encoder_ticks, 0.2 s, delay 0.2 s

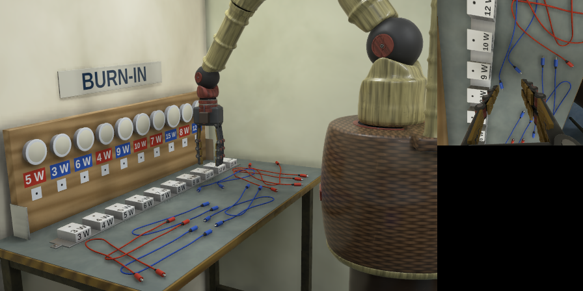R joints 35 39 32 72 4 39 -117, 566 -353 889, -1 6 -100, -98 18 2, 55. Torso joints 340. Base. Camera 238 1284 1309, 17 -96 -22, -98 -17 -3
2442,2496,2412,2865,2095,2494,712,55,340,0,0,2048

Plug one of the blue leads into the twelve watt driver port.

2416,2596,2401,2783,2109,2478,605,26,340,0,0,2048
